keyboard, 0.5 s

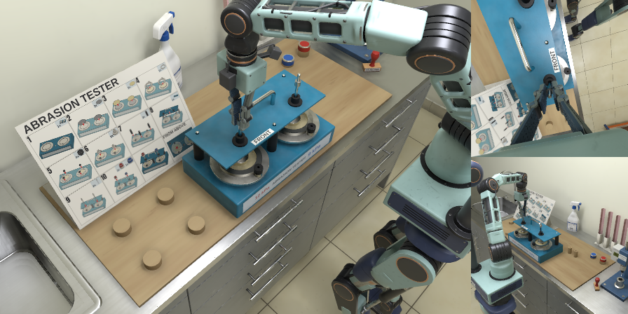R 22 749 751, 1 100 0, 69 -1 -72, 14. Base. Camera 1002, 1 76 65, 100 -1 0

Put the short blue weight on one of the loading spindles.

> d1 z20
